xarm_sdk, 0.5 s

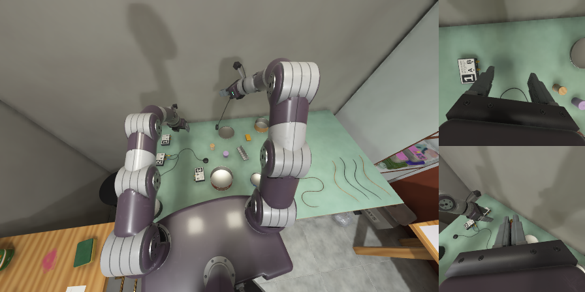R 621 -201 382, 64 51 -58, 62 -78 0, 8. L 662 51 134, 34 -15 -93, -40 -92 0, 72. Base. Camera 13 -20 841, 54 -15 -83, -26 -97 0
right.set_servo_cartesian([620.8, -201.3, 381.5, 179.8, -54.7, 38.6])
right.set_gripper_position(68)
left.set_servo_cartesian([661.9, 50.5, 133.8, -179.9, -21.9, -23.5])
left.set_gripper_position(653)
base.move(0.0, 0.0, 0.0)

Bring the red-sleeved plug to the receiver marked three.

right.set_servo_cartesian([621.0, -201.3, 381.6, 179.7, -54.7, 38.7])
right.set_gripper_position(0)
left.set_servo_cartesian([662.0, 50.6, 133.8, -179.9, -21.9, -23.5])
base.move(-5.2, 4.5, -3.1)
